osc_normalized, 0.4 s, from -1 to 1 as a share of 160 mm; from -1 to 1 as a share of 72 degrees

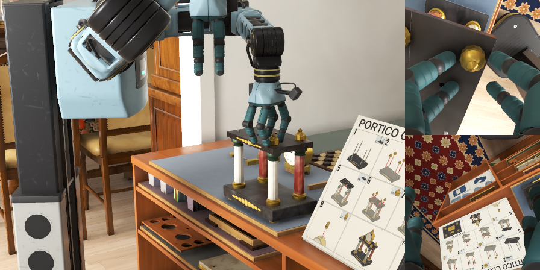R 269 -232 424, 0 0 -100, 0 100 0, 112, tips 19 -66 131, 19 66 131, -19 66 131, -19 -66 131. L 397 46 207, 0 0 -100, -68 -73 0, 33, tips 19 25 131, 19 -25 131, -19 -23 131, -19 24 131. Base. Camera 276 -1463 603, -2 97 -25, 100 1 -2

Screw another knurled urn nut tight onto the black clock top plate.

[0.000, 0.000, 0.000, 0.000, 0.000, 0.000, -1.00, 0.000, 0.000, 0.000, 0.000, 0.000, 0.000, 0.000, 0.000, 0.000, 0.000, 0.000, 0.000, 0.000, 0.000, 0.000, 0.000, 0.000, 0.000, 0.64, 0.000, -0.052, 0.000, 0.000, 0.037, 0.000, 0.000, 0.041, 0.001, 0.000, -0.037, 0.002, 0.000, 0.000, 0.000]
